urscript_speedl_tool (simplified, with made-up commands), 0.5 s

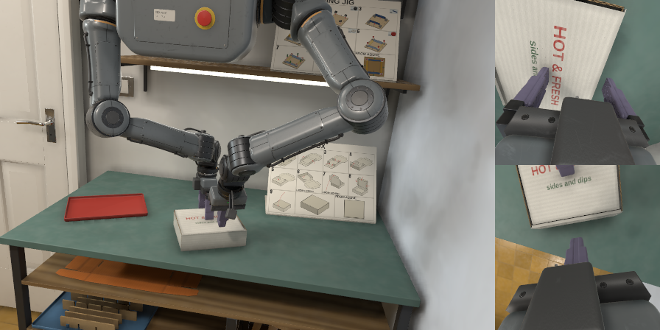R -34 484 1001, -13 91 40, 95 0 32, 0. L -97 540 1189, 2 100 -6, -31 6 95, 94. Base. Camera 603, 2 30 96, 100 -8 0

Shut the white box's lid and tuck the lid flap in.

right: speedl(in_tool([0.003, 0.000, -0.018, 0.00, 0.00, 0.00]), a=5)
right: rq_move(146)
left: speedl(in_tool([0.001, 0.008, -0.085, 0.00, 0.00, 0.00]), a=5)
left: rq_move(0)
set_base([0.000, 0.000, 0.000])
